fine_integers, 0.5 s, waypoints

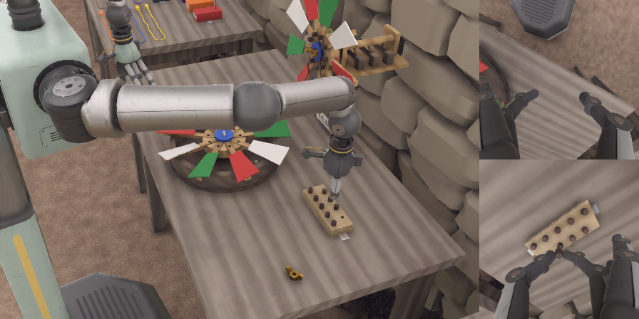R 645 -391 99, 5 5 -100, 64 77 7, 9, tips 0 -14 145, 23 87 141, 0 12 146, -23 86 142. L 362 320 143, 1 -6 -100, -24 97 -6, 65, tips 0 42 145, 23 -103 129, 0 -41 146, -23 -102 129. Base. Camera -103 -1148 1049, 40 66 -63, 86 -51 1
64466,-39093,9944,10587,29236,979,896,0,-1443,14450,2303,8658,14118,0,1223,14589,-2303,8627,14179,36168,32040,14291,3810,-31155,983,6521,0,4219,14476,2303,-10284,12900,0,-4071,14647,-2303,-10231,12919,0,0,0

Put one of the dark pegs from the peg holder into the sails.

61766,-25368,12566,7684,30249,892,0,0,-680,14161,2303,8339,14307,0,166,14117,-2303,8903,13992,36180,32134,14204,3807,-31154,992,6560,0,4175,14474,2303,-10278,12908,0,-4105,14649,-2303,-10197,12966,2,7,-5
